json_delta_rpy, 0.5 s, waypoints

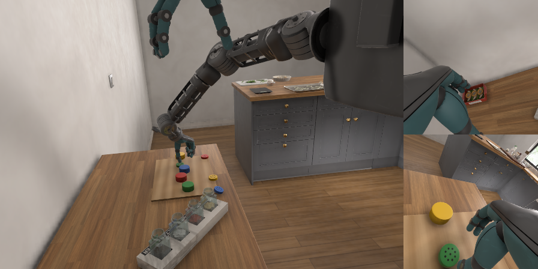R 232 -754 50, 0 0 -100, -91 -42 0, 54, tips 15 12 124, 24 81 125, 6 81 125, -10 40 66. L 455 -59 573, 0 0 -100, -100 0 0, 96, tips 15 12 123, 21 -106 124, 4 -106 125, -13 -107 122. Base. Camera 639 349 591, -39 -85 -35, -90 43 -6

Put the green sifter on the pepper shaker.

{"right": {"position": {"x": 24.7, "y": -6.9, "z": 0.3}, "rotation": {"roll": 0.0, "pitch": 0.0, "yaw": 0.1}, "index": {"index_x": 0.0, "index_y": 0.2, "index_z": 0.0}, "ring": {"ring_x": 0.0, "ring_y": 0.0, "ring_z": 0.1}}, "left": {"position": {"x": -0.2, "y": 0.2, "z": -0.4}}}
